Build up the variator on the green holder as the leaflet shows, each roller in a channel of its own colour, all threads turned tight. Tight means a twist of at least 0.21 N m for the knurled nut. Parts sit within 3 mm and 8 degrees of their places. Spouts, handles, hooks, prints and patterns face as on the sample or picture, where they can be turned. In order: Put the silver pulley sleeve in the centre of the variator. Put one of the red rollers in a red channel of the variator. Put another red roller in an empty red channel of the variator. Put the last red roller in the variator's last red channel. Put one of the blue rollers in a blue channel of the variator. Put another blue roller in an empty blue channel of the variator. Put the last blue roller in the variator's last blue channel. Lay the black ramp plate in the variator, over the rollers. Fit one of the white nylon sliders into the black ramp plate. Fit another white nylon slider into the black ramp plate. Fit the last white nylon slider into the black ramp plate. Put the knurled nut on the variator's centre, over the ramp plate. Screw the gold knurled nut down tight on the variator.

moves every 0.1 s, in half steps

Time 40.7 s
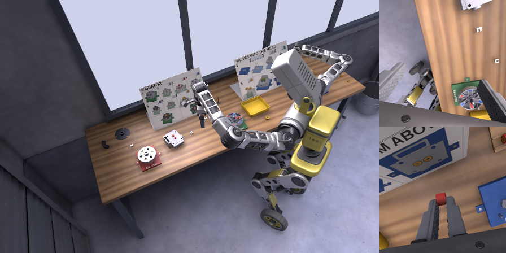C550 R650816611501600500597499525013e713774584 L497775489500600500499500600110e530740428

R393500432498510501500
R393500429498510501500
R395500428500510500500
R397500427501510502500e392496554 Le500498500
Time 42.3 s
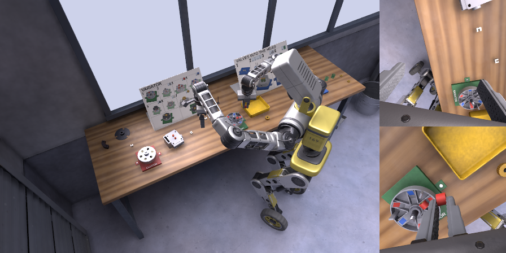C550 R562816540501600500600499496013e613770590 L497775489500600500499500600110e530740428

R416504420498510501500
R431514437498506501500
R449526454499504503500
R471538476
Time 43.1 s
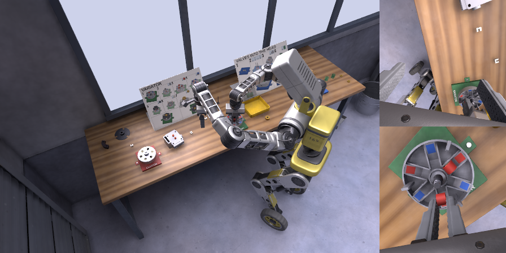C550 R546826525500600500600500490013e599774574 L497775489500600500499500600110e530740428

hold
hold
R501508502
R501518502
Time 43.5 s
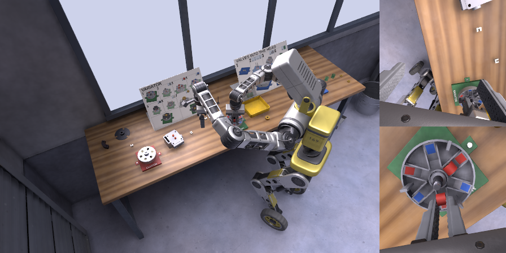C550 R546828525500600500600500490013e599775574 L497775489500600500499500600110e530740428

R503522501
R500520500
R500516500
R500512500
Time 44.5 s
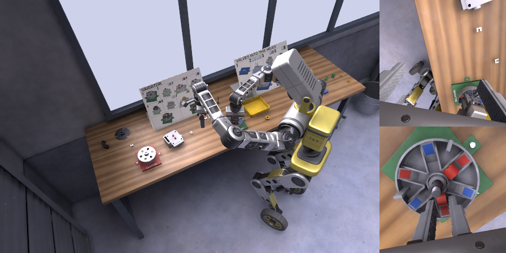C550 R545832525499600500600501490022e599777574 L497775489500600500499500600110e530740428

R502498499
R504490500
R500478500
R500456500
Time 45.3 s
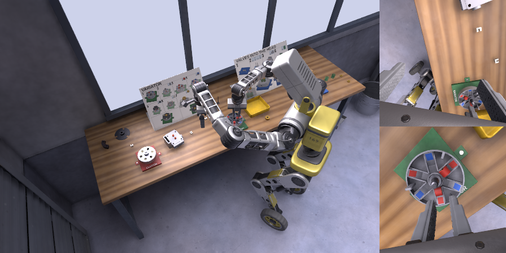C550 R550816528500600500600500492021e601770577 L497775489500600500499500600110e530740428

R571484567499490498500
R584496580500490500500
R589500584500490500505
R592502585499490498500
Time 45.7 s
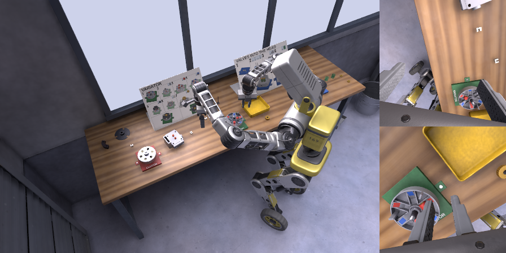C550 R566815543499600500600501498026e618770593 L497775489500600500499500600110e530740428

R592502585501490497500
R590500586502490499500
R590500586500488500504
R591500587499488498500
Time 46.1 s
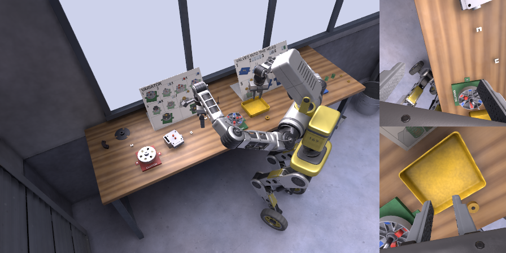C550 R585815561499600500600501506030e643772604 L497775489500600500499500600110e530740428

R592500585501490497500
R590502583502490499500
R590500583500490500503
R593500584499490498500
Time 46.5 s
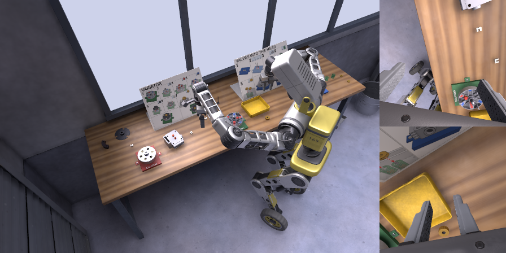C550 R608815582499600499599501515033e671774606 L497775489500600500499500600110e530740428

R596500580501490497500
R595500578502490499500
R596500577502488499500
R599500578500488500500
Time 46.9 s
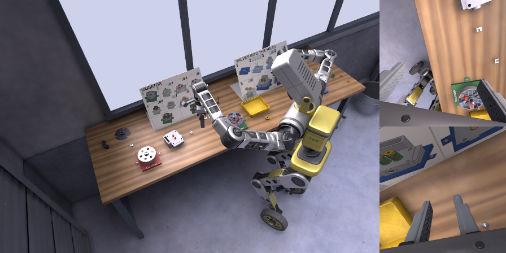C550 R629815598500600500597500523033e697774597 L497775489500600500499500600110e530740428

R598500576500490500500
R599500573502490499500e571500447
R599500573502488499500e559504450
R599500573500488500500e547506455
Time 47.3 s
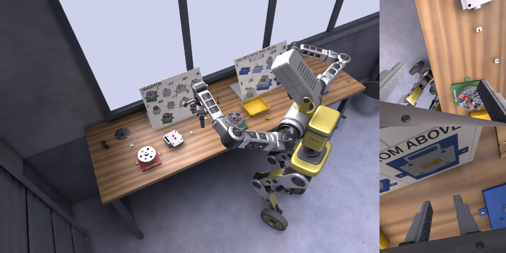C550 R650815614500600500595500530033e713774585 L497775489500600500499500600110e530740428

R601500574500490500500e537502461
R600500572502490499500e526502470
R598502572502488499500
R587508566502490499500
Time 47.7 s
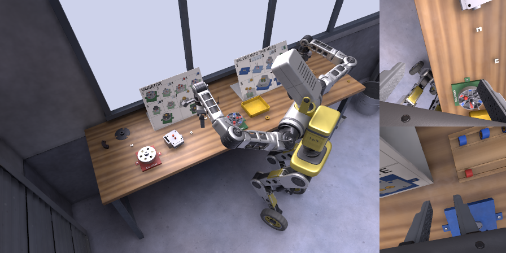C550 R672816630499600500593501537033e719774578 L497775489500600500499500600110e530740428

R575516557502492499500
R553532540501494497500
R532548525500496500500
R513558511
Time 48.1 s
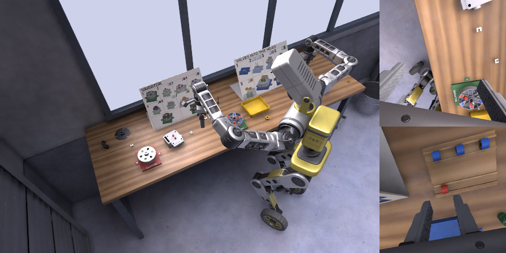C550 R682822637500600499591500541033e720773576 L497775489500600500499500600110e530740428

R504558502502498499500e503506498
R500544500
R498528501
R500514500
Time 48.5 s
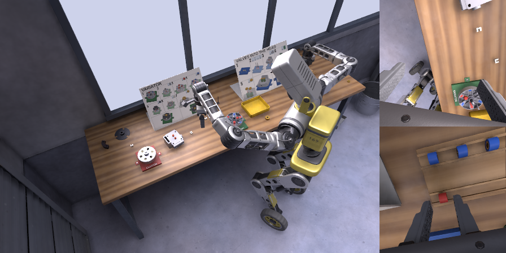C550 R682832637500600500591500541033e720774576 L497775489500600500499500600110e530740428

hold
hold
hold
R500508500500502500500
R500520500
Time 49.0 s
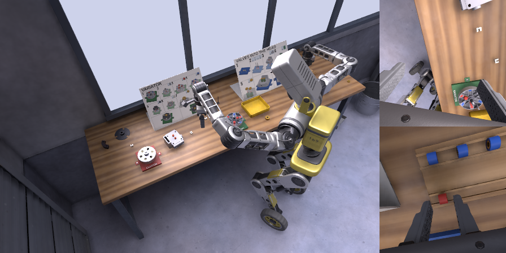C550 R682834637500600500591500541033e720774576 L497775489500600500499500600110e530740428

R498526501500502500500
R498528501500502500500
R500524500500502500500
R500516500
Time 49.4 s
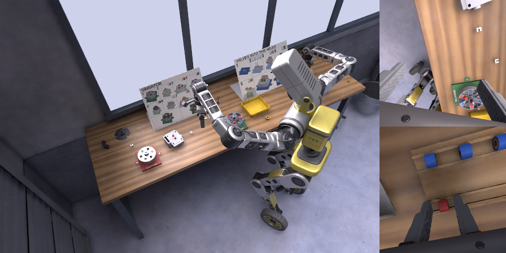C550 R682839637500600500592500539033e720774577 L497775489500600500499500600110e530740428

hold
hold
R500500500500500500467
hold
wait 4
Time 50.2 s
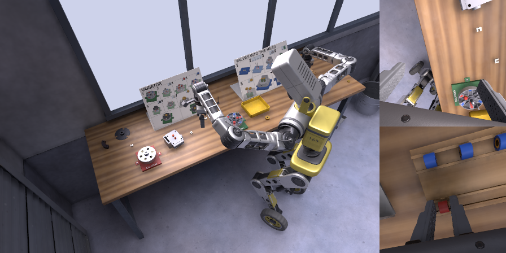C550 R682840637500600500592500539013e720774577 L497775489500600500499500600110e530740428

hold
hold
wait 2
R500486500
R500468500
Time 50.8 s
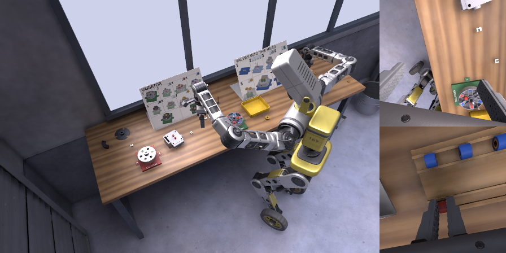C550 R682838637500600500592500539013e720774577 L497775489500600500499500600110e530740428

R500440500
R499420498e504504495
R490416492e498508501
R475426482500498500500
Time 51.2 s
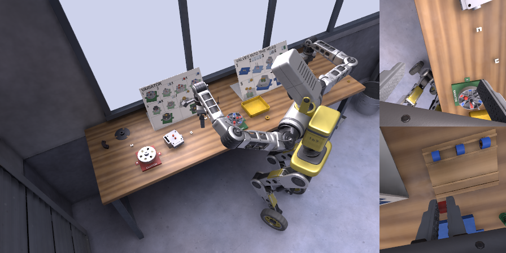C550 R681821636500600500592500540013e720774576 L497775489500600500499500600110e530740428

R449448466500494500500
R427470449498492501500
R409488436498490501500
R400498428498488501500
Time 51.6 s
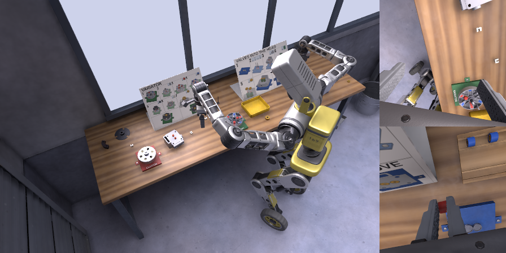C550 R664816625500600500589500546013e719774578 L497775489500600500499500600110e530740428

R396500425500488500500
R395500424500488500500
R395500424498488501500
R396500425498488501500
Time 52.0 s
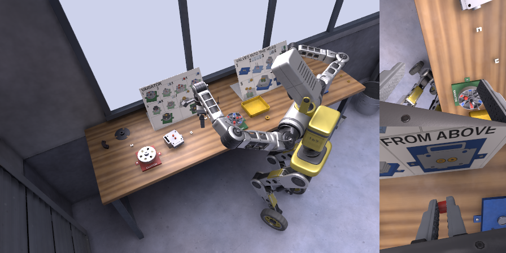C550 R641815608500600500585500553013e711773587 L497775489500600500499500600110e530740428

R394500426498488501500
R394500426498490501500
R396502425500490500500e398500555 Le500500500
R396500425500488500500
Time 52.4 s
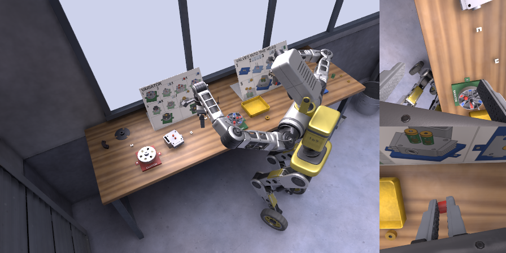C550 R619816593501600501580499560013e692774600 L497775489500600500499500600110e530740428

R396498425500488500500
R396500425498488501500
R396502425499488503500
R396500425499488503500e371492504
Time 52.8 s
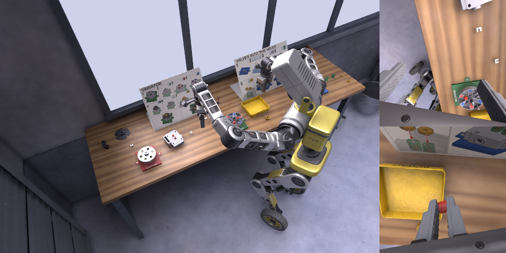C550 R596816577500600500574500567013e664774606 L497775489500600500499500600110e530740428

R396500425500490500500e364488489
R394500426500490500500
R396500425499488503500
R396500425499488503500
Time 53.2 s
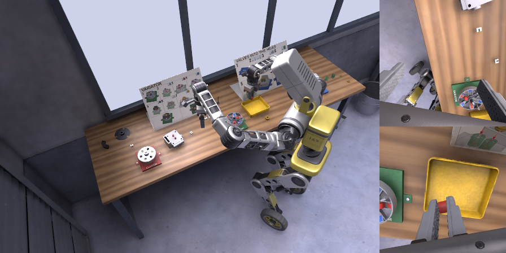C550 R576816563501600500569500572013e635772602 L497775489500600500499500600110e530740428

R396500425500488500500
R394500426500488500500
R397500427499488503500
R403504430499488503500
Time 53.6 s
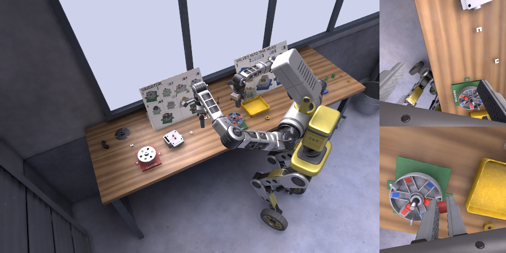C550 R551816545501600500562500579013e611771588 L497775489500600500499500600110e530740428

R421514443499490503500
R441526461501494502500
R467538480
R487544494
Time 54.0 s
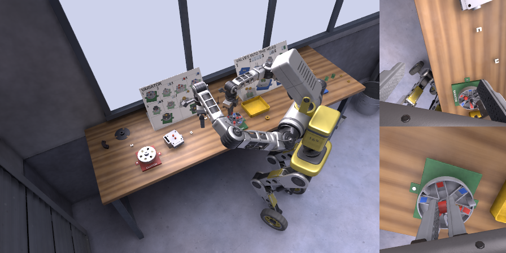C550 R540822537501600500559499581013e600773576 L497775489500600500499500600110e530740428

R497536499498498501500
R500524500
R500512500
hold
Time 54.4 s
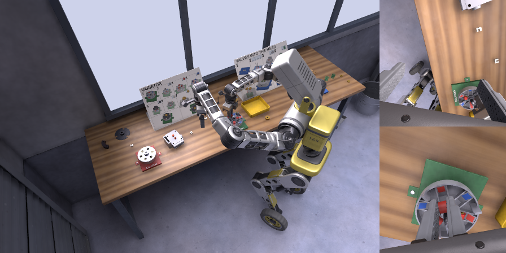C550 R540827537500600500558500581013e600776576 L497775489500600500499500600110e530740428

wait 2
R501508502
R499516503
R498522501
R500522500
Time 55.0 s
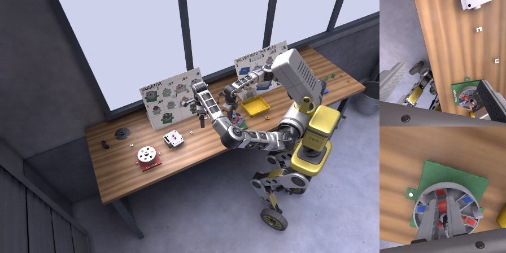C550 R540829538500600500558500581013e601777577 L497775489500600500499500600110e530740428

R500516500
R500508500
R500504500
hold
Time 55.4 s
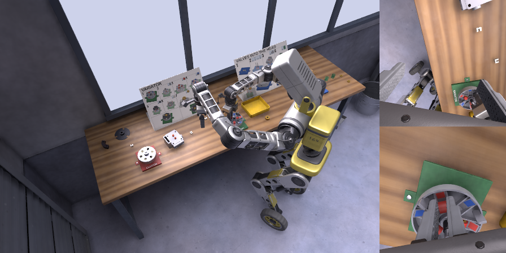C550 R540832538500600500558500581013e601778577 L497775489500600500499500600110e530740428

hold
hold
R500500500500500500510
R500498500500500500505
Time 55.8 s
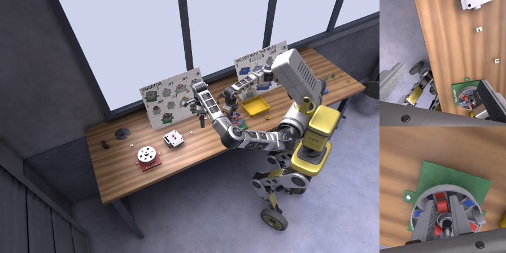C550 R540832538500600500558500581023e601779577 L497775489500600500499500600110e530740428

R499490498
R498476497
R499454498
R502438503
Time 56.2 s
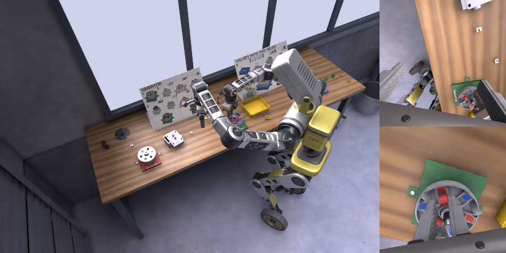C550 R540827537500600500558500581018e601776577 L497775489500600500499500600110e530740428

R514438512500502500500
R532448525500506500507
R560468545500510500500
R585486563500512500505
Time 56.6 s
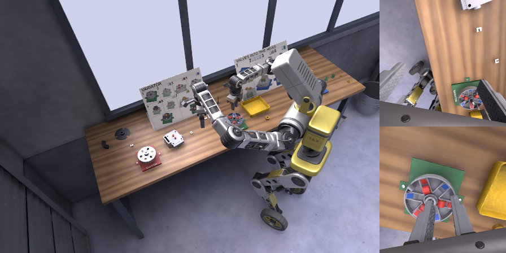C550 R550816545500600500562500578031e606771583 L497775489500600500499500600110e530740428

R599498573500512500500
R603500577499514498500
R605500576499512498500
R607502575501510497504
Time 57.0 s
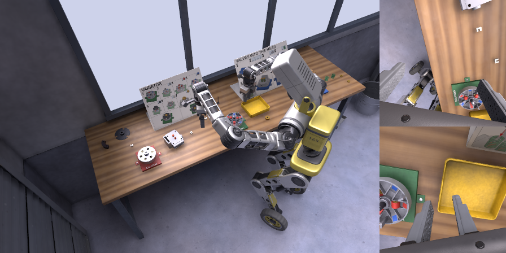C550 R572815561499600500569501572035e628772599 L497775489500600500499500600110e530740428

R608502573501508497500
R608502573499508498500
R608502573500506500500
R609502572500504500500
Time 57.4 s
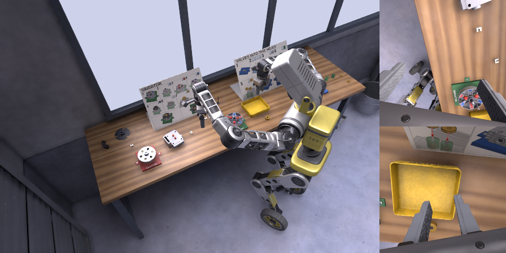C550 R595815576499600500573501569034e656774606 L497775489500600500499500600110e530740428

R609500572499504498500
R609500572501504497500
R607500571501504497500
R607500571499504498500
